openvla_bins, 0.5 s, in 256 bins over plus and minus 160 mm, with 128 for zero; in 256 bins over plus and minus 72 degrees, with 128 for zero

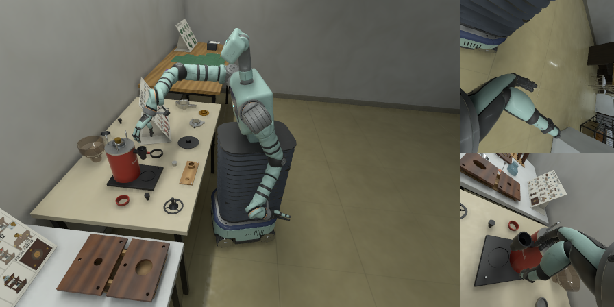R -410 -76 1176, -6 79 61, -68 42 -60, 54, tips 12 6 104, 18 72 105, 3 72 105. L 310 339 1298, 96 17 -24, -18 -31 -93, 81, tips 13 10 103, 18 -89 104, 3 -90 105. Base. Camera 1633, 5 -78 -62

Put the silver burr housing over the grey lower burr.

143 79 208 129 139 134 171 128 128 128 128 128 128 128 128 128 128 128 128 128 128 128 255 128 128 128 128 128 128 128 128 128 128 128 128
